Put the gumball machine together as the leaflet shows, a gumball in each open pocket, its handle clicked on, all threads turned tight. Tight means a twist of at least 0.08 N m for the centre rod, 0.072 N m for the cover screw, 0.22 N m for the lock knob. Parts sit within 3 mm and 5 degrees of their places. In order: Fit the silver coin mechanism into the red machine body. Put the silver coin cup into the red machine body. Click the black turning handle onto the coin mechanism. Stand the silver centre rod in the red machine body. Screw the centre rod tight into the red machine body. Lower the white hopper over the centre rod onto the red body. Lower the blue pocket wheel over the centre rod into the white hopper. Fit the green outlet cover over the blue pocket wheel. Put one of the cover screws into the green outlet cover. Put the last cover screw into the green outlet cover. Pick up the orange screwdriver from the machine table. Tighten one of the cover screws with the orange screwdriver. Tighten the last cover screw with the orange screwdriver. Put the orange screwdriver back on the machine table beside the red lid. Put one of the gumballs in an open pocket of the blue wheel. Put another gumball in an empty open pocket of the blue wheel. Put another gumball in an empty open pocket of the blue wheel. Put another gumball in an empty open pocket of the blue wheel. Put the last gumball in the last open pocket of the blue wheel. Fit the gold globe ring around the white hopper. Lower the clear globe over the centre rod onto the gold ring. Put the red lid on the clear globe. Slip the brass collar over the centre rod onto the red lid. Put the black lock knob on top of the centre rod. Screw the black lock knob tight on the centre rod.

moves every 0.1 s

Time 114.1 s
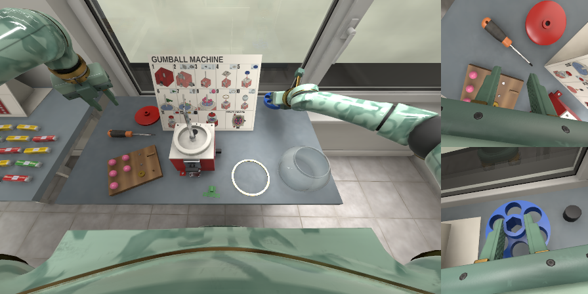C560 R566612382492564577599500511028e613553286 L411582340491598518587499550040e376538270 E500560

R484458460500490501500
R480459460500489500500
R475462462500488500500e517477488
R470462463500487500500e512478492
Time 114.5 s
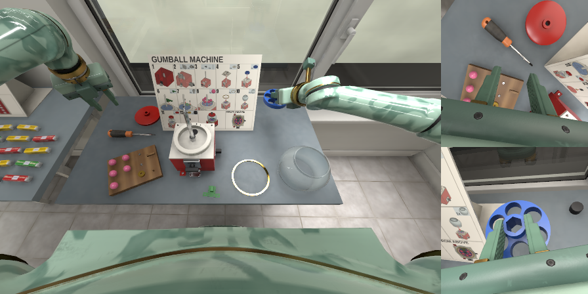C560 R560597368482563575597500523028e623544279 L411582340491598518587499550040e376538270 E500560

R466464466499486500500
R461465469499486500500
R457467472500486500500
R454467473500485500500
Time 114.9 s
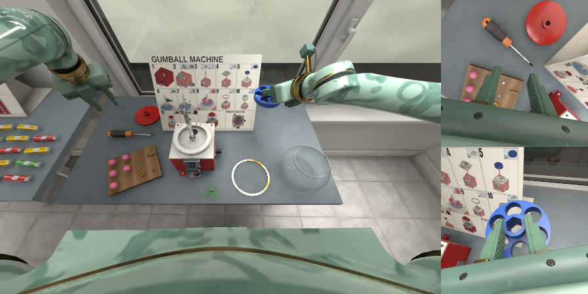C560 R543580354466564569590501543028e624537279 L411582339491598518587499550040e376538270 E500560

R452468475500485501500
R452468476500485501500
R451470476500486500500
R451472476500486500500
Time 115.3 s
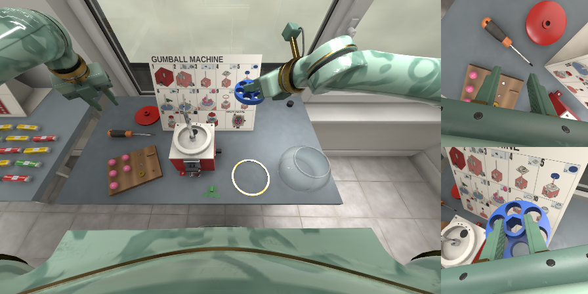C560 R523568344453564561580501561028e618531286 L411582339491598518587499550040e376538270 E500560

R449475475500486501500
R449478476500486501500
R448483475500487500500
R448487474500488500500
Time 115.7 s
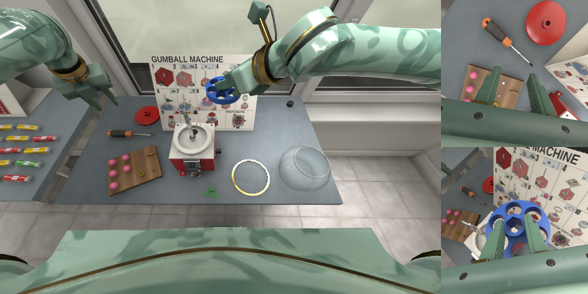C560 R502559334442564550566502575028e606526296 L411582339491598518587499550040e376538270 E500560

R447494474501488501500
R450499475501488501500
R459502479500491501500
R472502485500494501500
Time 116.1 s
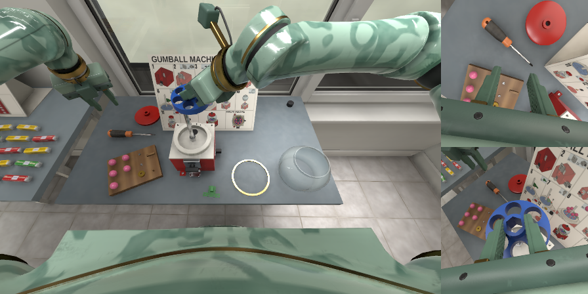C560 R483558325435563542555501584028e590525303 L411582339491598518587499550040e376538270 E500560

R486501492
R495500497500498500500
hold
hold
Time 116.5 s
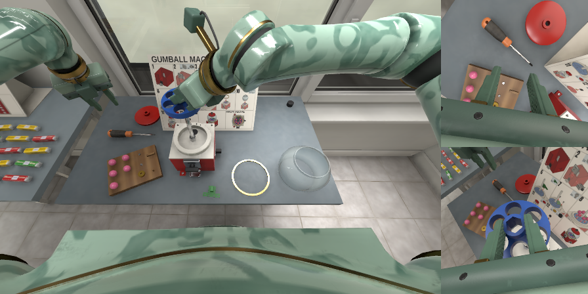C560 R477558322433563539551502586028e587525305 L411582339491598518587499550040e376538270 E500560

hold
R501502500
R501507500
R501511499
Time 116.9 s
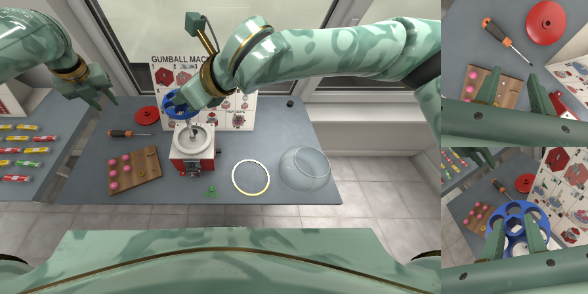C560 R477560322433563539551501586028e587526305 L411582339491598518587499550040e376538270 E500560

R500514499
R500516500
R500518500
R500521499
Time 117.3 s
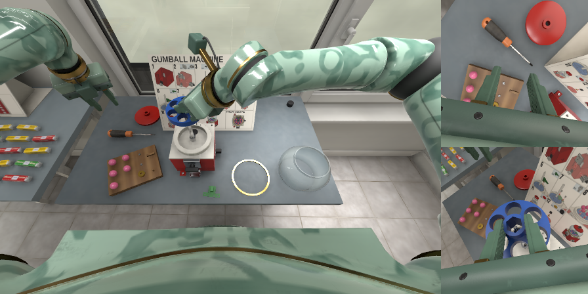C560 R477567322433563539551501586028e587531305 L411582339491598518587499550040e376538270 E500560

R500527499
R500531500
R500532500
R501531499
